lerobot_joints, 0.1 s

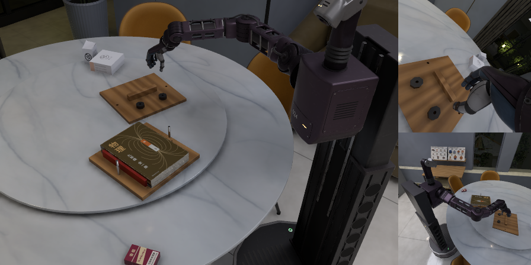R joints 28 85 -31 77 60 -58 46, 433 -615 161, 0 0 -100, 65 -76 0, 37, tips 13 15 105, 17 64 105, 4 64 105, -10 64 102, -23 66 92. Torso joints 659. Base. Camera 691 838 1020, -23 -74 -63, -96 28 2
{"j1.pos": 27.7, "j2.pos": 85.2, "j3.pos": -30.7, "j4.pos": 76.5, "j5.pos": 60.4, "j6.pos": -58.3, "j7.pos": 46.4, "grip.pos": 46, "thumb_x.pos": 12.6, "thumb_y.pos": 14.6, "thumb_z.pos": 104.8, "index_x.pos": 17.4, "index_y.pos": 63.9, "index_z.pos": 105.2, "middle_x.pos": 3.7, "middle_y.pos": 64.3, "middle_z.pos": 105.3, "ring_x.pos": -10.2, "ring_y.pos": 64.1, "ring_z.pos": 102.2, "little_x.pos": -23.4, "little_y.pos": 65.9, "little_z.pos": 92.1, "t1.pos": 658.7, "forward.pos": 0.0, "left.pos": 0.0, "turn_left.pos": 0.0}

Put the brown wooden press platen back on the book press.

{"j1.pos": 27.7, "j2.pos": 85.3, "j3.pos": -30.7, "j4.pos": 76.9, "j5.pos": 60.3, "j6.pos": -58.5, "j7.pos": 46.8, "grip.pos": 46, "thumb_x.pos": 12.7, "thumb_y.pos": 14.3, "thumb_z.pos": 104.8, "index_x.pos": 17.3, "index_y.pos": 63.9, "index_z.pos": 105.2, "middle_x.pos": 3.7, "middle_y.pos": 64.4, "middle_z.pos": 105.3, "ring_x.pos": -10.2, "ring_y.pos": 64.1, "ring_z.pos": 102.2, "little_x.pos": -23.4, "little_y.pos": 65.9, "little_z.pos": 92.2, "t1.pos": 658.7, "forward.pos": -6.1, "left.pos": -21.3, "turn_left.pos": -0.2}
